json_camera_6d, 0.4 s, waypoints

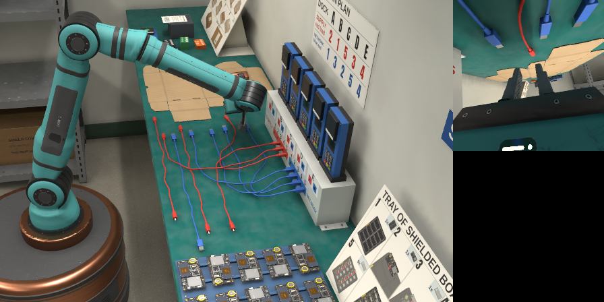R 28 -144 2010, -23 13 96, -96 14 -25, 26. Base. Camera 1098, 3 -82 -57
{"arm": {"position": [0.028, -0.144, 2.010], "rotation": [0.167, 0.981, -0.096, -0.958, 0.139, -0.250], "gripper": 0.026}, "base": [0.000, 0.000, 0.000]}

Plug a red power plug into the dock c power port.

{"arm": {"position": [0.012, -0.157, 2.036], "rotation": [0.288, 0.956, -0.054, -0.885, 0.244, -0.396], "gripper": 0.026}, "base": [0.000, 0.000, 0.000]}
